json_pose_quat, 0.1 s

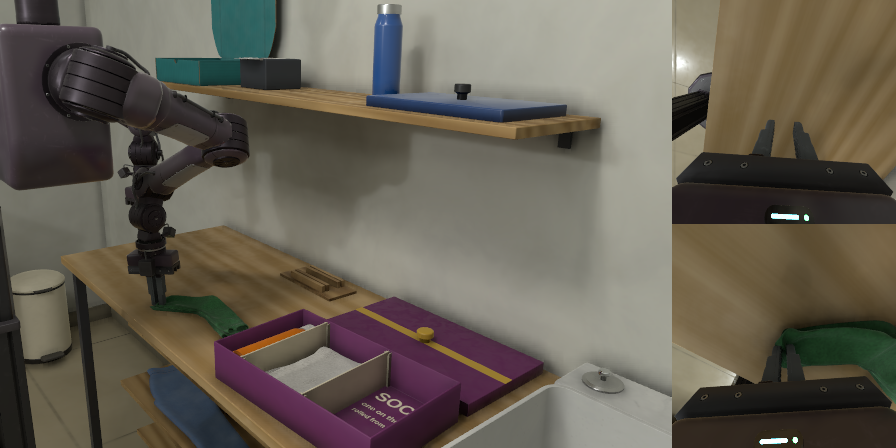R 278 92 15, 4 -4 -100, 66 -75 6, 7. L 369 333 121, 0 0 -100, 97 24 0, 26. Base. Camera -269 -1209 607, 62 73 -28, 77 -64 2
{"right": {"position": [0.278, 0.092, 0.015], "rotation": [0.029, 0.935, 0.353, 0.013], "gripper": 0.007}, "left": {"position": [0.369, 0.333, 0.121], "rotation": [0.002, 0.615, 0.789, 0.000], "gripper": 0.026}, "base": [0.000, 0.000, 0.000]}

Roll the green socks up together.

{"right": {"position": [0.279, 0.089, 0.021], "rotation": [0.019, 0.935, 0.353, 0.011], "gripper": 0.008}, "left": {"position": [0.370, 0.333, 0.120]}}
